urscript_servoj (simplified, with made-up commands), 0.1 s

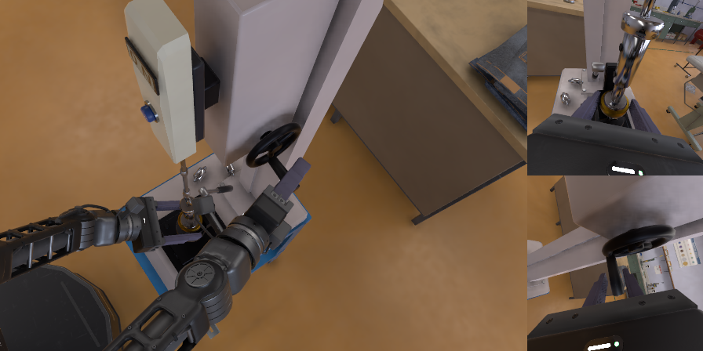R joints 14 22 20 89 34 7 -148, 766 -177 1173, 89 31 -33, 35 0 94, 34. L joints -66 71 -47 113 -5 -34 37, 619 -71 831, 79 -29 -54, -34 -94 0, 64. Torso joints 529. Camera 501 -311 1874, 29 21 -93, 81 -58 12
right: servoj([0.2506, 0.3860, 0.3420, 1.5500, 0.5950, 0.1196, -2.5838])
right: rq_move(175)
left: servoj([-1.1557, 1.2376, -0.8223, 1.9791, -0.0834, -0.5878, 0.6394])
left: rq_move(107)
set_torso([0.529])

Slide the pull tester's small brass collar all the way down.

right: servoj([0.2305, 0.4174, 0.3299, 1.5187, 0.5824, 0.1108, -2.5779])
right: rq_move(215)
left: servoj([-1.1556, 1.2329, -0.8224, 1.9833, -0.0894, -0.5867, 0.6387])
left: rq_move(57)
